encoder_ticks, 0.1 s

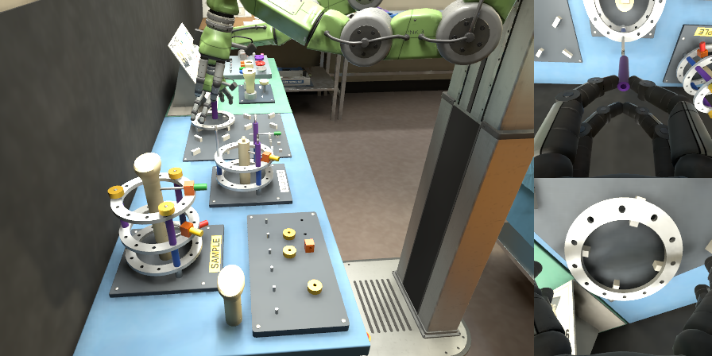R joints 20 34 21 25 23 -85 -55, 624 -403 38, 12 -7 -99, 50 86 0, 126, tips 18 -95 132, 18 95 133, -18 95 133, -18 -95 133. L joints -24 11 60 45 38 -126 -23, 603 -2 257, 27 1 -96, -1 100 1, 7, tips 18 12 146, 18 -11 146, -18 -5 145, -18 5 145. Torso joints 819. Base. Camera 524 856 564, -6 -84 -54, -100 8 0
2276,2430,2288,2330,2311,1081,1424,126,18,-95,132,18,95,133,-18,95,133,-18,-95,133,1778,2172,2727,2558,2479,613,1781,7,18,12,146,18,-11,146,-18,-5,145,-18,5,145,819,0,0,2048

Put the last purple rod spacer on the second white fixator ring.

2275,2427,2291,2331,2312,1079,1426,126,18,-95,132,18,95,133,-18,95,133,-18,-95,133,1778,2166,2711,2568,2466,641,1763,0,18,-2,141,18,7,137,-18,11,137,-18,-11,136,819,0,0,2048
